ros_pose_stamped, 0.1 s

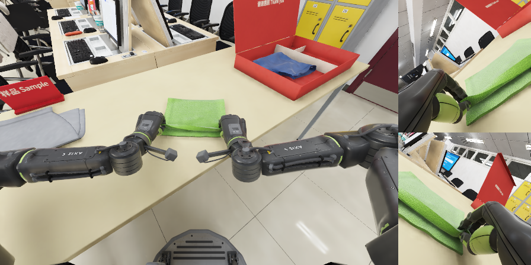R 480 -87 26, 59 2 -81, 81 3 59, 0, tips 16 50 121, 23 58 126, 3 56 125, -13 50 122, -27 52 110. L 492 135 28, 58 -7 -81, -80 11 -59, 0, tips 16 -47 122, 16 -60 126, 4 -58 125, -13 -52 121, -28 -54 109. Base. Head 0 49. Camera 100 0 442, 66 0 -75, 0 -100 0
right_pose: {position: {x: 0.4802, y: -0.0873, z: 0.0261}, orientation: {x: 0.661, y: 0.684, z: 0.223, w: 0.213}}
right_gripper: {position: 0.0000}
right_thumb: {thumb_x: 0.0156, thumb_y: 0.0500, thumb_z: 0.1207}
right_index: {index_x: 0.0232, index_y: 0.0579, index_z: 0.1261}
right_middle: {middle_x: 0.0031, middle_y: 0.0556, middle_z: 0.1254}
right_ring: {ring_x: -0.0125, ring_y: 0.0495, ring_z: 0.1217}
right_little: {little_x: -0.0274, little_y: 0.0522, little_z: 0.1096}
left_pose: {position: {x: 0.4922, y: 0.1348, z: 0.0277}, orientation: {x: -0.626, y: 0.716, z: -0.228, w: 0.208}}
left_gripper: {position: 0.0000}
left_thumb: {thumb_x: 0.0158, thumb_y: -0.0470, thumb_z: 0.1216}
left_index: {index_x: 0.0159, index_y: -0.0595, index_z: 0.1257}
left_middle: {middle_x: 0.0037, middle_y: -0.0578, middle_z: 0.1254}
left_ring: {ring_x: -0.0127, ring_y: -0.0519, ring_z: 0.1214}
left_little: {little_x: -0.0280, little_y: -0.0535, little_z: 0.1095}
base: {forward: 0.0000, left: 0.0000, turn_left: 0.000}
head: {pan: 0.001, tilt: 0.849}

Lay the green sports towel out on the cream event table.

right_pose: {position: {x: 0.4773, y: -0.0859, z: 0.0212}, orientation: {x: 0.659, y: 0.682, z: 0.228, w: 0.219}}
right_thumb: {thumb_x: 0.0194, thumb_y: 0.0744, thumb_z: 0.1055}
right_index: {index_x: 0.0199, index_y: 0.0352, index_z: 0.1156}
right_middle: {middle_x: 0.0044, middle_y: 0.0463, middle_z: 0.1205}
right_ring: {ring_x: -0.0125, ring_y: 0.0499, ring_z: 0.1217}
right_little: {little_x: -0.0270, little_y: 0.0529, little_z: 0.1095}
left_pose: {position: {x: 0.4892, y: 0.1351, z: 0.0226}, orientation: {x: -0.625, y: 0.715, z: -0.232, w: 0.212}}
left_thumb: {thumb_x: 0.0196, thumb_y: -0.0737, thumb_z: 0.1056}
left_index: {index_x: 0.0193, index_y: -0.0373, index_z: 0.1162}
left_middle: {middle_x: 0.0044, middle_y: -0.0480, middle_z: 0.1209}
left_ring: {ring_x: -0.0127, ring_y: -0.0518, ring_z: 0.1215}
left_little: {little_x: -0.0279, little_y: -0.0535, little_z: 0.1095}
base: {forward: -0.0002, left: 0.0001, turn_left: 0.000}
head: {pan: 0.001, tilt: 0.847}
